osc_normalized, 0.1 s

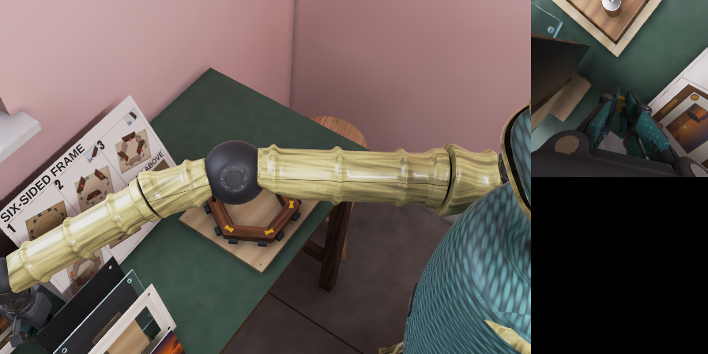R 912 219 55, -7 0 -100, 99 13 -7, 12. Base. Camera 291 537 1314, 20 -56 -81, -94 -34 0

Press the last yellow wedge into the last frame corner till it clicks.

[-0.004, -0.059, 0.074, -0.002, -0.004, 0.001, 1.00, 0.000, 0.000, 0.000]
